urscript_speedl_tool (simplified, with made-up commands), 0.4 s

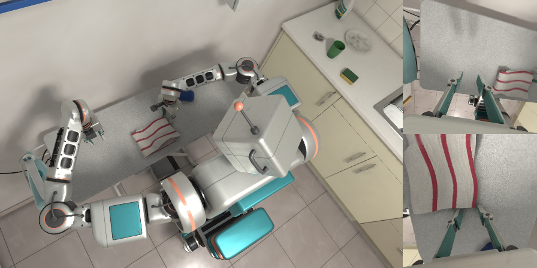R 31 1241 652, -1 100 1, -74 -1 68, 43. L -267 1111 448, 7 100 5, 83 -9 55, 41. Camera 2141, 15 90 41, 99 -17 0

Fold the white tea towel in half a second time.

right: speedl(in_tool([0.003, -0.002, -0.001, 0.01, 0.01, 0.00]), a=5)
right: rq_move(191)
left: speedl(in_tool([0.000, 0.000, 0.000, 0.00, 0.00, 0.00]), a=5)
left: rq_move(183)
